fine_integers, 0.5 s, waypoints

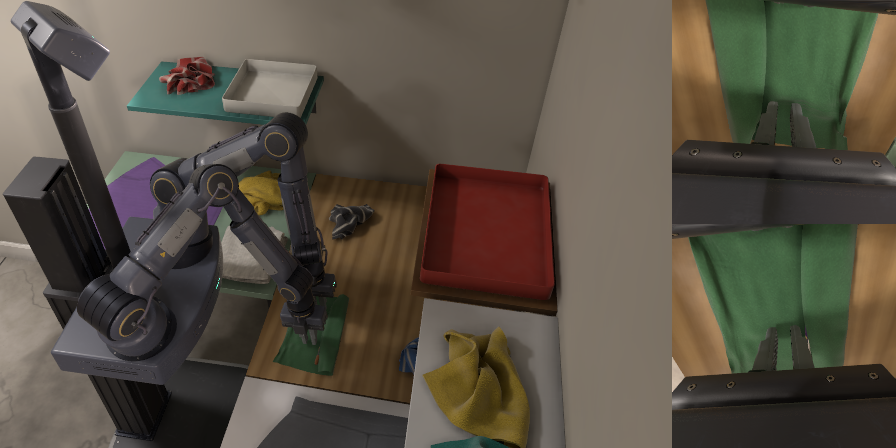R 423 21 772, 11 -1 -99, 99 -6 11, 15. L 429 130 772, 11 -1 -99, -99 6 -11, 14. Base. Camera 681 -927 2154, -13 70 -70, 99 16 -2
42343,2064,77249,22243,21004,1123,1467,42907,12995,77247,-21062,22293,-1209,1449,0,0,0

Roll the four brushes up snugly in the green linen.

42337,2116,76323,22180,20948,1161,1467,42902,13025,76374,-20990,22222,-1277,1449,-5,1,0
